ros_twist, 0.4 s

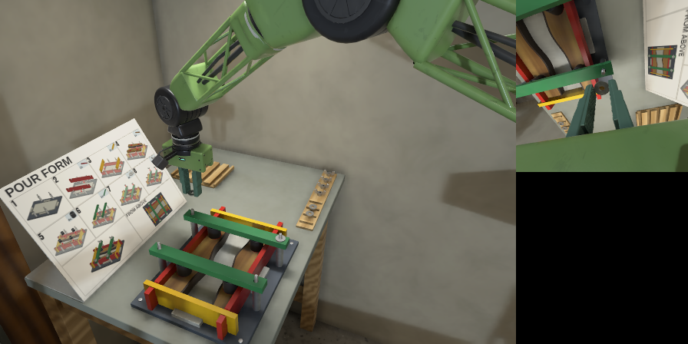R 1091 165 157, 0 0 -100, 90 43 0, 22. Base. Camera 417 516 663, 66 -55 -51, -65 -76 0

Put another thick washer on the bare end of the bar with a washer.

twist: {linear: {x: 0.003, y: 0.012, z: -0.031}, angular: {x: 0.00, y: 0.00, z: 0.00}}
gripper: {position: 0.000}
cmd_vel: {linear: {x: 0.000, y: 0.000}, angular: {z: 0.000}}
